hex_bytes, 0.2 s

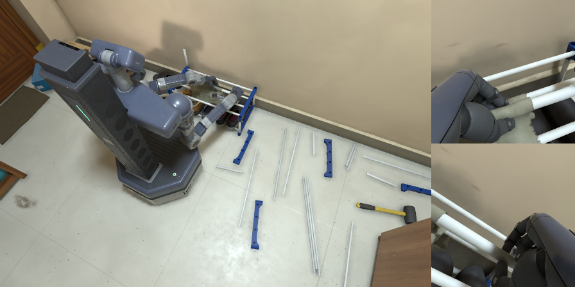R 67 1334 1089, 14 92 38, 42 -40 81, 2, tips 18 34 106, 18 58 107, 6 45 63, -10 43 56, -22 42 51. L -61 1333 1149, 45 87 -22, -44 0 -90, 0, tips 16 -37 125, 21 -56 127, 4 -48 124, -12 -47 122, -27 -49 109. Base. Camera 1586, -5 88 48, 100 5 0

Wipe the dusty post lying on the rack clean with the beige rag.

7F27FA8008068097FDFFF800800800800800800800800800800800800800800800800800800800800800FFF800800800800800800800800800800800800800800800800800800
